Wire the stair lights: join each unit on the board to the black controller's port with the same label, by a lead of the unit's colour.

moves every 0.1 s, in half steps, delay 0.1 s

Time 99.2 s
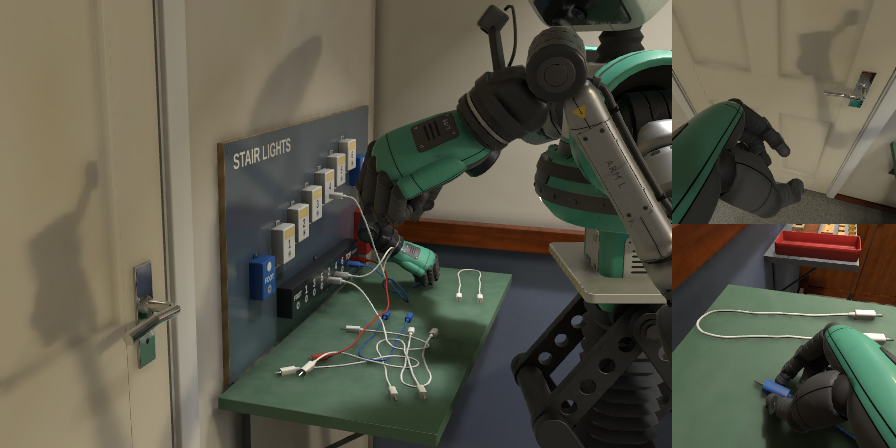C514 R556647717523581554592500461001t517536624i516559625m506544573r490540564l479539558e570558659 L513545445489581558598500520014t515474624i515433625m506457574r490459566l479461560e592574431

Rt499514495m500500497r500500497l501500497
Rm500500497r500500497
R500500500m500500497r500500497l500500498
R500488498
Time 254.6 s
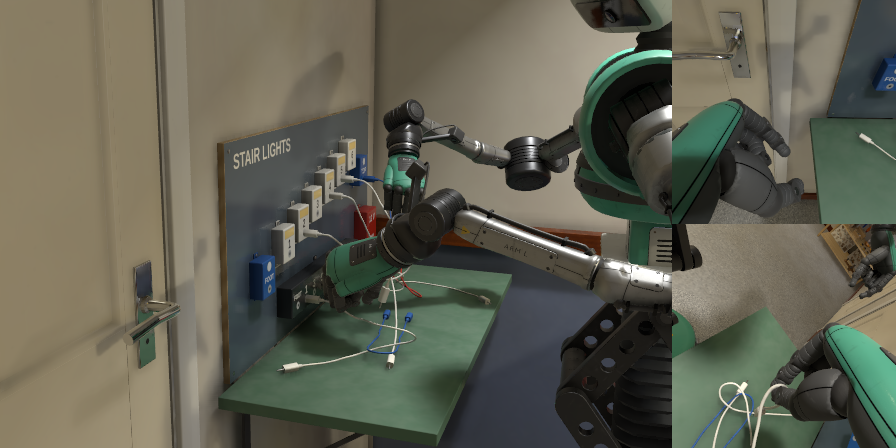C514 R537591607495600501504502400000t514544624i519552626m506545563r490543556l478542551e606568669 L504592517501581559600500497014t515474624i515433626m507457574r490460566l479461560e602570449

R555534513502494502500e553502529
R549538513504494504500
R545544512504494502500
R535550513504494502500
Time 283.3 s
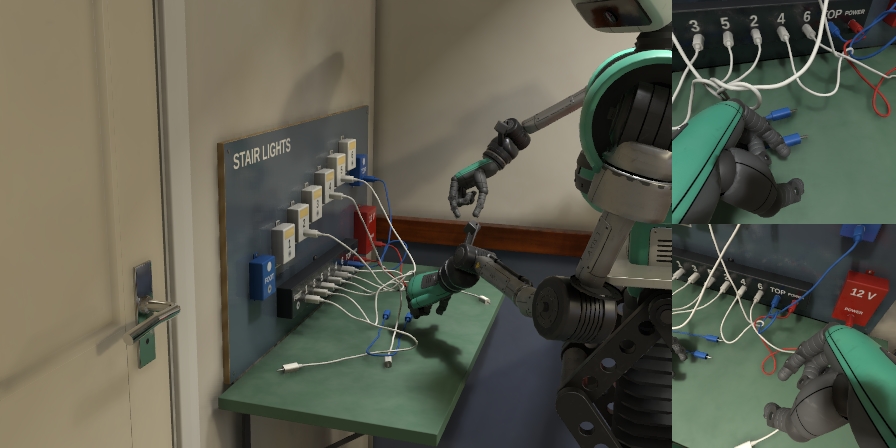C514 R576601695493586449406511531015t515526624i515568626m506544574r490540566l479539560e668515681 L547642645517581556596500471014t515474624i515433626m507457574r490460566l479461560e583598528

R500500500 L462508524e455476528
L468516517e462478520
L481524510e470482515
L491522505e479488510
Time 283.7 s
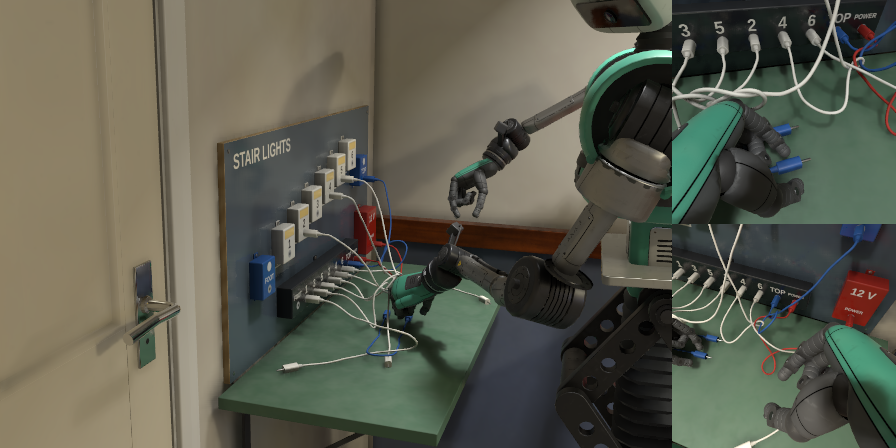C514 R576601695493585449406511531015t515526624i515568626m506544574r490540566l479539560e668516681 L540645650516581556596500472014t515474624i515433626m507457574r490460566l479461560e575594533

L498516502e487492505
hold
L500506498
hold
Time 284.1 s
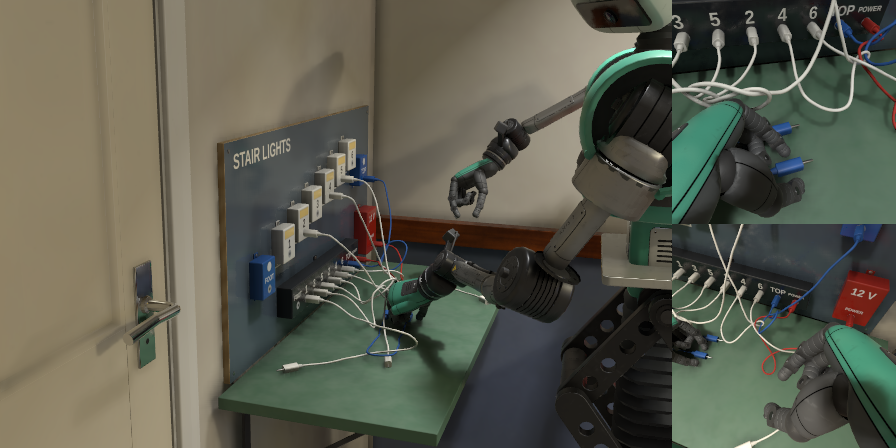C514 R576601695493586449406510531015t515526624i515568626m506544574r490540566l479539560e668515681 L539647650516581557596501472014t516474624i515433626m507457574r490460566l479461560e573592534

hold
L500508498t499495500i500505500
Le492496501
Li500506500
L500506498t499495500i500506500e486494499
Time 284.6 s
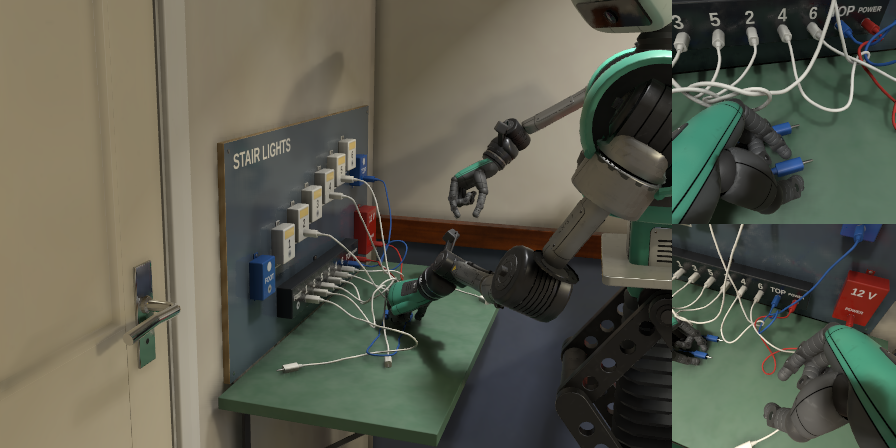C514 R576601695493586449406510531015t515526624i515568626m506544574r490540566l479539560e668515681 L539647650516581557596501472008t516470625i516437626m507457574r490460566l479461560e572592534

Li501506500e486494499
Lt499495500i501507500
Lt499495500i501507500e490494501
L502506498t499498499i500504499
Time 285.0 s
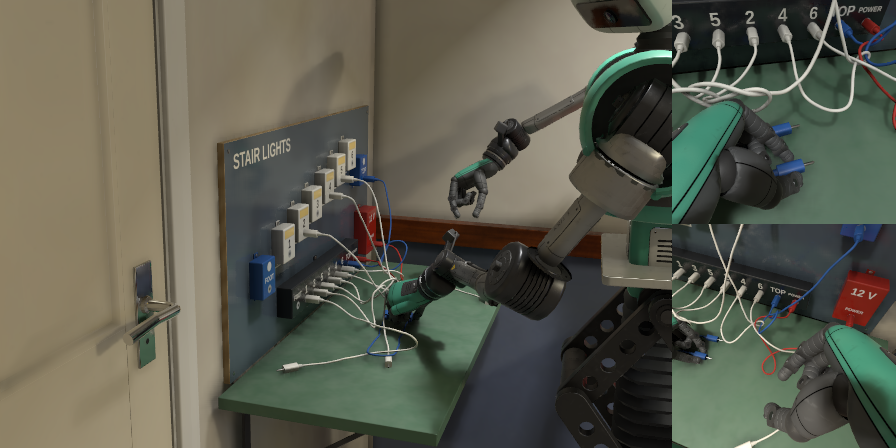C514 R576601695493586449406510531015t515526624i515568626m506544574r490540566l479539560e668516681 L539647650516581557596501473002t516467625i516442627m507456574r490460566l479461560e569591534

Lt499491497i501511496m500500499r500500499l500500499
Lt500485495i502517494m500500497r500500497l501500497
Lt500481494i503519493
Lm500500497r500500497l501499497
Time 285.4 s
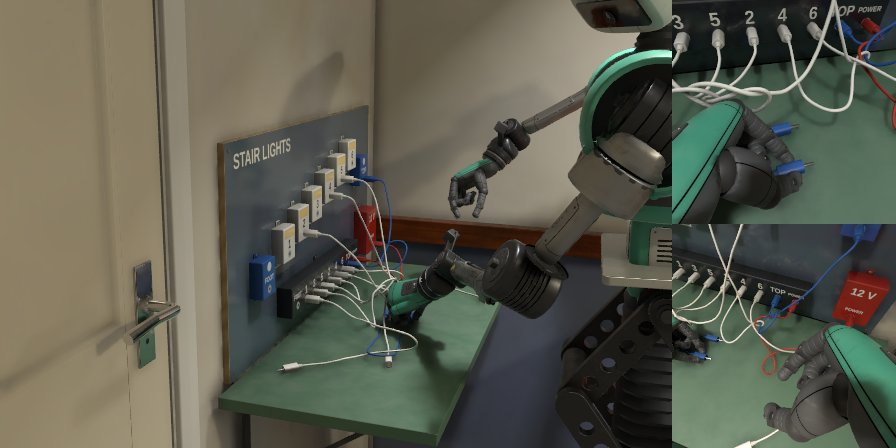C514 R576601695493585449406510531015t515526624i515568626m506544574r490540566l479539560e668515681 L539647650516581557596501473001t516466625i516444626m507456572r490460564l479461557e569590533

L504506496m500500497r500500497l501500497e496498500
L515500491498498500500m500500497r500500497e491498491
L528494481498492498500m500500497r500500497l500500498e492504479
L547476452497478490500e506520454
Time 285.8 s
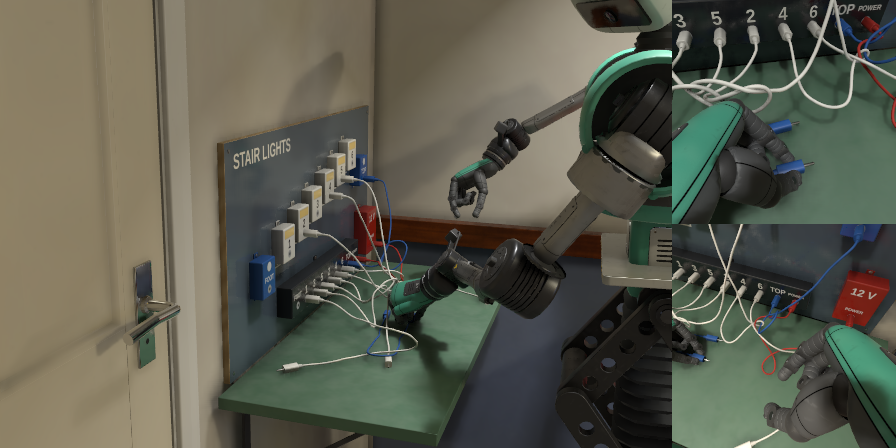C514 R576601695493585449406511531015t515526624i515568626m506544574r490540566l479539560e668516681 L542646648514581557597500475001t515465625i516443626m507456568r491460560l479461554e568590531

L558456423496462482500t501484495i503517494m500500497r500499497l500500498e526530440
L543448410496448474500t501483494i503518493m500500497l500499498e534530441
L517448409499444466500m500500497e533524453
L494452415502444460500m500499497r499499499l500499499e528518460
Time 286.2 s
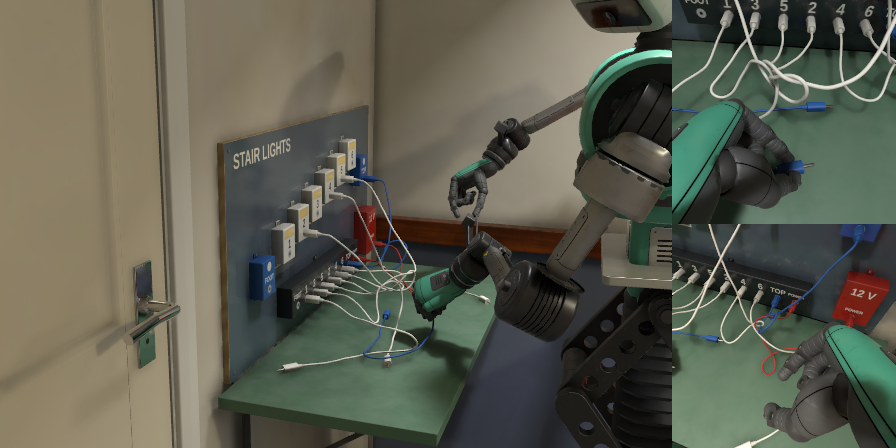C514 R576601695492585449406510531015t515526624i515568626m506544574r490540566l479539560e668516681 L549637631509580559598482509001t515465625i516443626m507456565r491460558l479460552e573596519

L479452422506444458500r499499499l500499499e523514466
L468454431512446459500e521510472
L460460436516446461500e522510476
L451464443522446464500r500498499e524508482
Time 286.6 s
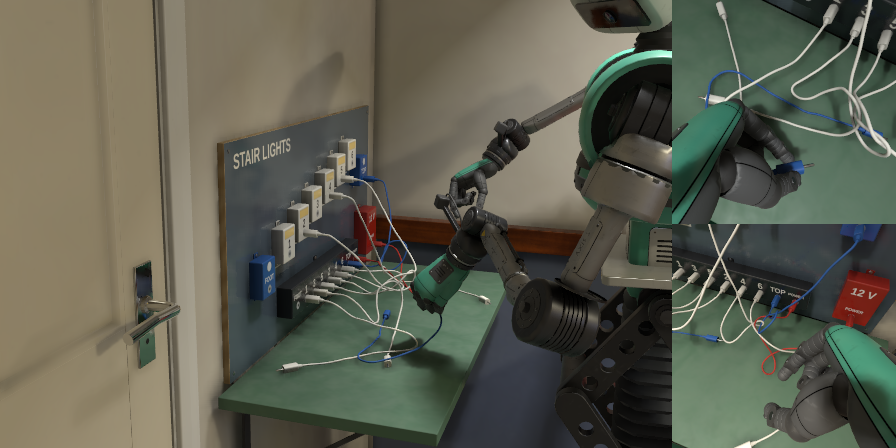C514 R576601695493585449406511531015t515526624i515568626m506544574r490540566l479539560e668515681 L543627617507572569578453542001t515465625i516443626m507455563r490459557l478459551e578599513

L443472448525446466500e523508488
L434480458527446468500e521508494
L425490467529446473500e518506506
L410498479532446477500e511504515
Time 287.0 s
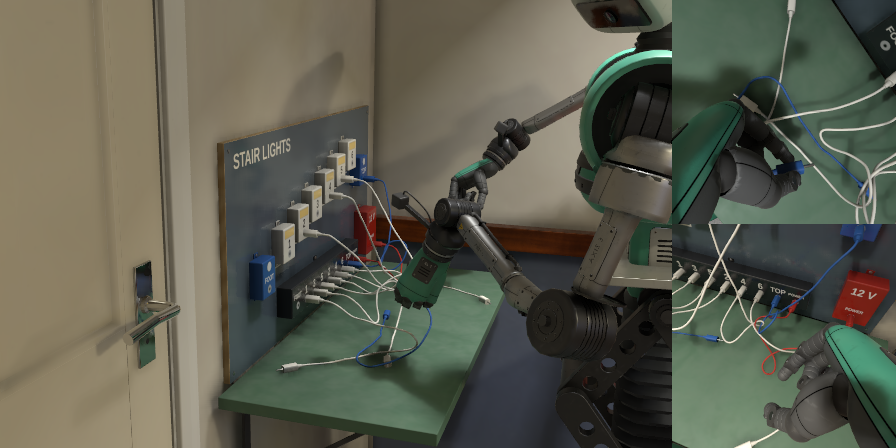C514 R576601695493585449406511531015t515526624i515568626m506544574r490540566l479539560e668516681 L529622608492557581544429555001t515465625i516443626m507455563r490457556l478459551e582600511

L398508490532448481500e501500528
L391522510527460487500e484492541
L389532526521472492500e467484549
L400536533513484495500e455478550
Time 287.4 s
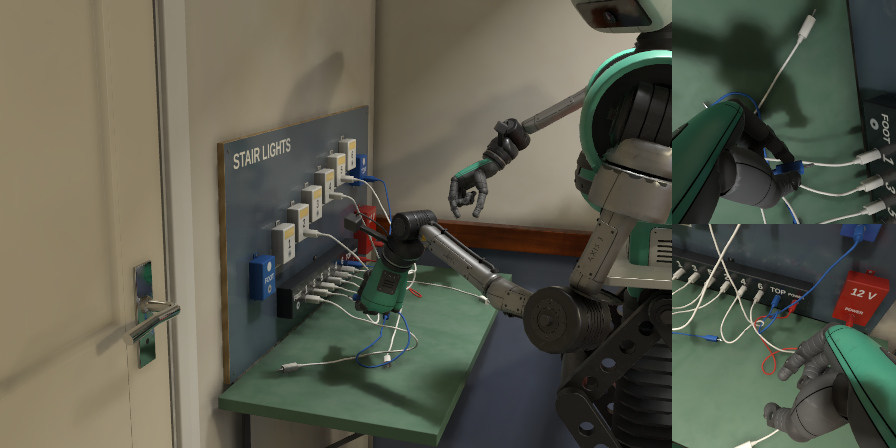C514 R576601695493586449406510531015t515526624i515568626m506544574r490540566l479539560e668515681 L506626610473542586519414548001t515465625i516443626m507455563r490457556l478459551e579599519

L417534530506492499500e453474546
L439526524e461476534
L460516516e466478519
L481508508498500502500e477488506
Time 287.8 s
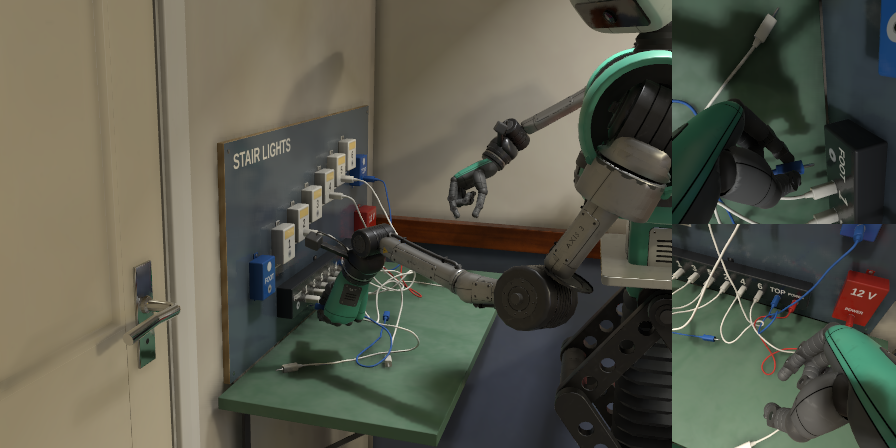C514 R576601695493585449406511531015t515526624i515568626m506544574r490540566l479539560e668516681 L492632616470540586516413546001t515465625i516443626m507455563r490457556l478459551e571594526

L494502501e492494499
Lt501487496i502514495
Lt501491498i502510497
Lm500500501r500500501
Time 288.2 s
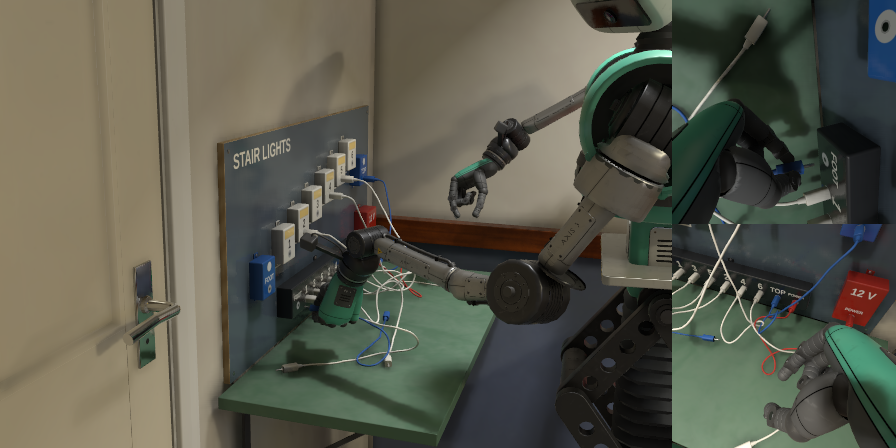C514 R576601695493585449406510531015t515526624i515568626m506544574r490540566l479539560e668515681 L491632616469541586516413547002t515466625i516443626m507455563r490457556l478459551e570593526

Ll500500501
L494496501498498496500t501490497m500500502
L486492501497494492500e475484508
L486494503497496492500e472482503
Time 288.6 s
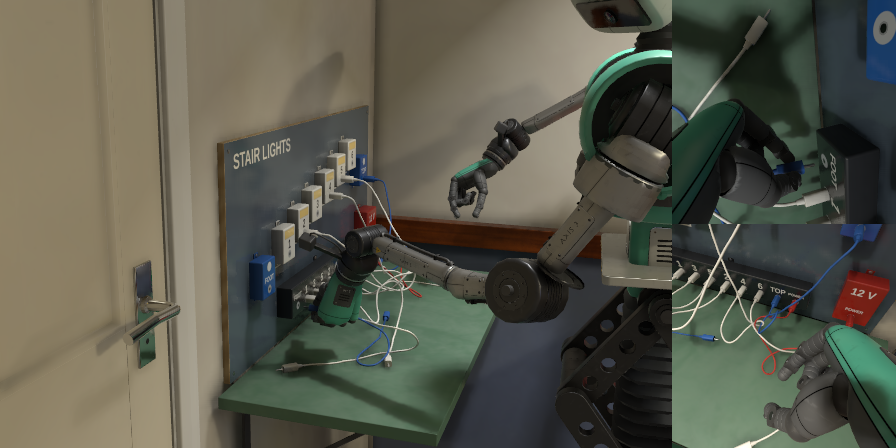C514 R576601695493585449406510531015t515526624i515568626m506544574r490540566l479539560e668516681 L490631616469542585513413548002t515466625i516443627m507455565r490457557l478459552e568591527

L488498503e478486500
L490500503
L490498503
hold
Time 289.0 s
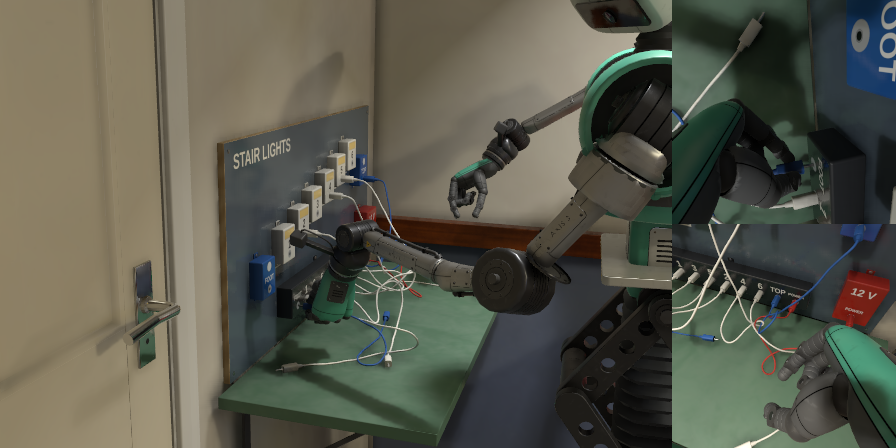C514 R576601695493585449406511531015t515526624i515568626m506544574r490540566l479539560e668516681 L488631617469544585511413549002t515466625i516443627m507455565r490457557l478459552e564589528

hold
Lt502489497i501512496
Lt502490498i501511497
L498500502t502487496i502514495r500501501
